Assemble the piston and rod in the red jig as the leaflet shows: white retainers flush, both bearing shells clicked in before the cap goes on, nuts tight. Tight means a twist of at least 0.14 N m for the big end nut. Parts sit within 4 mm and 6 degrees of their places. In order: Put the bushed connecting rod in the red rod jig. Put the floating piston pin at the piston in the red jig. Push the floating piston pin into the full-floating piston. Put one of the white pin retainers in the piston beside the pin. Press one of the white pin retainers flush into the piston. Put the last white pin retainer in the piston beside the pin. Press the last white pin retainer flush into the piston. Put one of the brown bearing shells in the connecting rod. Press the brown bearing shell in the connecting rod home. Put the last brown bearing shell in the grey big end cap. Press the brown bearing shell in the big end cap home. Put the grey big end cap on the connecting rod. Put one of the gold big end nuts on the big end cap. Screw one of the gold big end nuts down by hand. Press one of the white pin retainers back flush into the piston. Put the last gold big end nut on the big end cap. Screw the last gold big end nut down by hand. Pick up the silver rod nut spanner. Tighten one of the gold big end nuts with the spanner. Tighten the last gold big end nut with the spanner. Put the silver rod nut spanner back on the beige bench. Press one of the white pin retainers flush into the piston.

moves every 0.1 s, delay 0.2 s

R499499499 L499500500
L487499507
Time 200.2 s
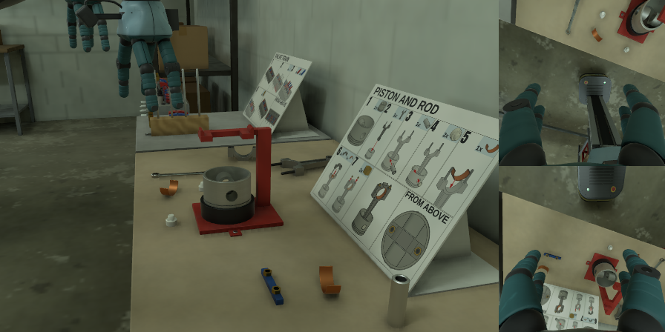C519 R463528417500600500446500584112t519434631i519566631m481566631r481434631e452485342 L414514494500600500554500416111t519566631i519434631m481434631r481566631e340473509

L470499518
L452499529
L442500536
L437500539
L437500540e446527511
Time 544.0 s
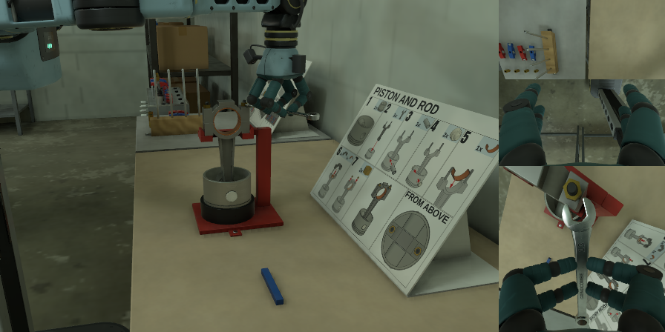C519 R515547454500600500571500571007t519488608i519512608m481511607r481489608e452493409 L433498600500600500523500403111t519566631i519434631m481434631r481566631e366475621

R496499498
R496499499500503499500
R495499500
R495499501
R494499502
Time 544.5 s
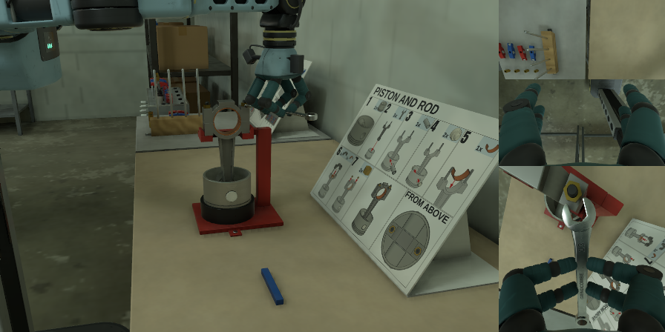C519 R514546454500600500573500569007t519488608i519512608m481511607r481489608e452493409 L433498600500600500523500403111t519566631i519434631m481434631r481566631e366475621

R494499503
R493499503
R493499503
R493499503
hold
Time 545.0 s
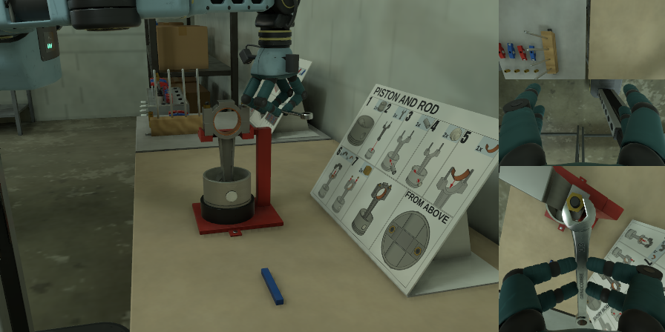C519 R512546455501600500573500568007t519488608i519512608m481511607r481489608e451493407 L433498600500600500523500403111t519566631i519434631m481434631r481566631e366475621

R496500501501500501500
R497500500
hold
R498499500500500500500
hold
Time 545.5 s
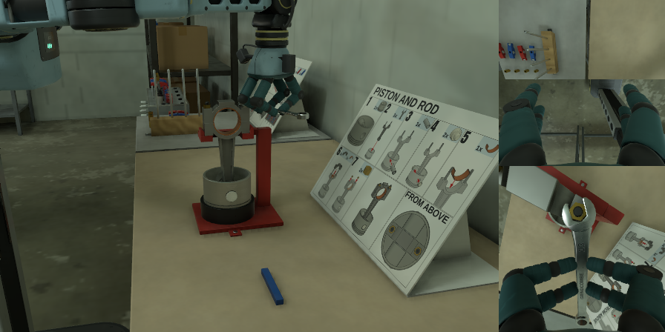C519 R511546456500600500573500568007t519488608i519512608m481511607r481489608e451493407 L433498600500600500523500403111t519566631i519434631m481434631r481566631e366475621

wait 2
R497499498500503500500
R495499496500507500500
R492499494500513500500
R490499493500518500500
R488499492500521500500
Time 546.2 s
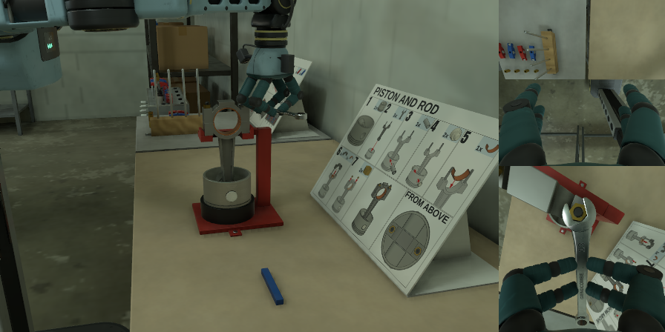C519 R510546455500600500576500565007t519488608i519512608m481511607r481489608e451493407 L433498600500600500523500403111t519566631i519434631m481434631r481566631e366475621

R487499492500522500500
R486499493500522500500
R486499494500522500500e493498490
R486500494500522500500e492496490
R485499495500523500500e493496491
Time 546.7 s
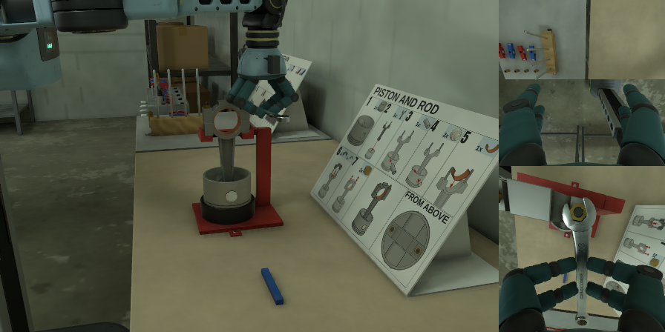C519 R506546452500600500591500542007t519488608i519512608m481511607r481489608e448493402 L433498600500600500523500403111t519566631i519434631m481434631r481566631e366475621

R485499496500523500500
R485499497500522500500
R487499497500519500500
R489499498500515500500
hold
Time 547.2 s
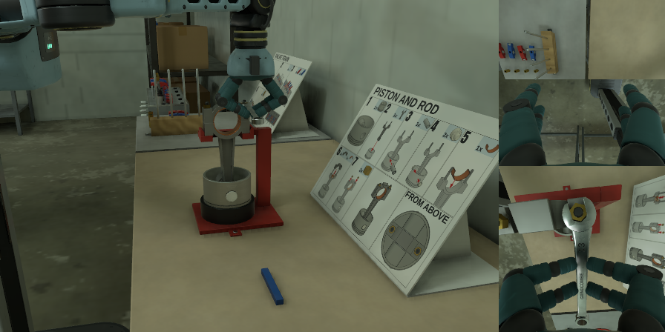C519 R501546451500600500599500513007t519488608i519512608m481511607r481489608e445492398 L433498600500600500523500403111t519566631i519434631m481434631r481566631e366476621

R495500499500505501500
hold
hold
hold
Rt500510492i500484487r500516487
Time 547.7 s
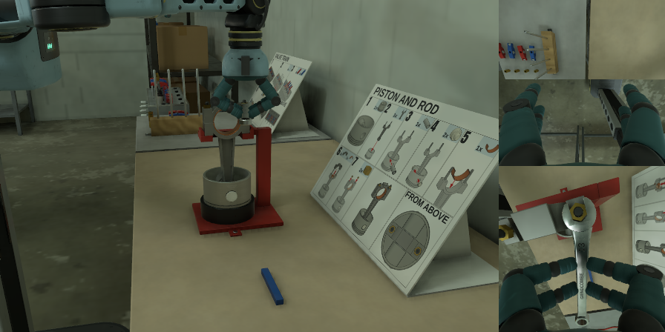C519 R499547450500600500600500502007t519488608i519512608m481511607r481489608e444493397 L433498600500600500523500403111t519566631i519434631m481434631r481566631e366475621

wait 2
R497499500500503499500
R495499500500507499500
R491499500500512499500
R488499500500517500500
R486499501500519500500
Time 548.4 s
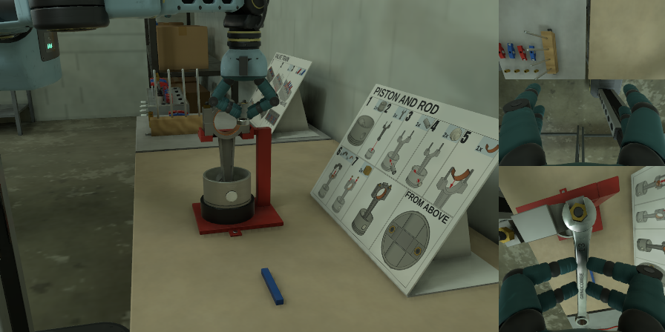C519 R498547450500600500600500498007t519488608i519512608m481511607r481489608e444493397 L433498600500600500523500403111t519566631i519434631m481434631r481566631e366476621

R486499501500520500500
R488499502500518500500
R490499501500515500500
R493499501
hold
